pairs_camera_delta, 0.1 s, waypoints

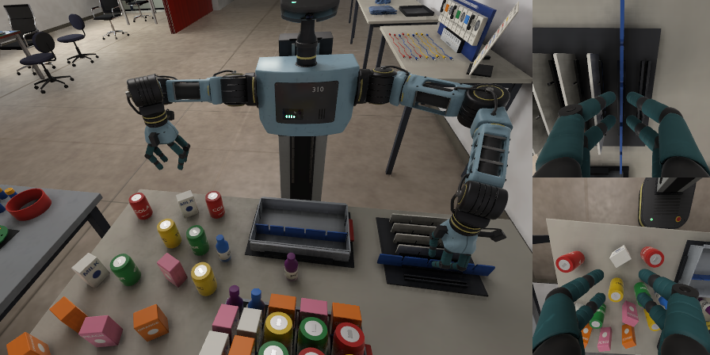R -282 -47 801, 6 75 66, 99 1 -11, 45, tips 19 -30 131, 19 31 131, -19 31 131, -19 -31 131. L 457 212 698, 6 75 65, -18 65 -74, 13, tips 19 15 131, 19 -15 131, -19 -15 131, -19 15 131. Base. Camera 703, -6 -75 -66

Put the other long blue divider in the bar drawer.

R: position x=+0 y=+0 z=+1 grip=+1 thumb thumb_x=+0 thumb_y=+0 thumb_z=+0 index index_x=+0 index_y=+0 index_z=+0 middle middle_x=+0 middle_y=+0 middle_z=+0 ring ring_x=+0 ring_y=+0 ring_z=+0 | L: position x=+1 y=+9 z=+8 rotation rx=-0.1 ry=-0.1 rz=+0.0 grip=+1 thumb thumb_x=+0 thumb_y=+0 thumb_z=+0 index index_x=+0 index_y=+0 index_z=+0 middle middle_x=+0 middle_y=+0 middle_z=+0 ring ring_x=+0 ring_y=+0 ring_z=+0 | base forward=+0 left=+1 turn_left=+0.0
